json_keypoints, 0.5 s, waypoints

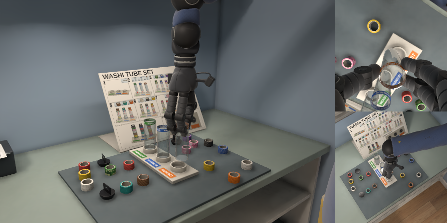R 758 -110 154, 1 0 -100, -58 82 0, 30, tips 0 -27 176, 15 25 178, -15 27 178. Base. Camera 80 304 442, 84 -45 -29, -47 -88 1
{"arm": {"points": [757.4, -110.7, 274.2, 772.6, -131.1, 154.2, 743.7, -89.9, 154.1], "thumb": [0.0, -27.3, 176.1], "index": [15.2, 24.6, 178.2], "middle": [-15.2, 26.5, 177.6]}, "base": [0.0, 0.0, 0.000]}

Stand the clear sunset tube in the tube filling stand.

{"arm": {"points": [751.9, -97.2, 267.1, 762.0, -110.9, 147.0, 741.5, -81.9, 147.2], "thumb": [0.0, -21.9, 174.6], "index": [15.2, 18.6, 176.8], "middle": [-15.2, 21.7, 176.5]}, "base": [0.0, 0.1, 0.000]}
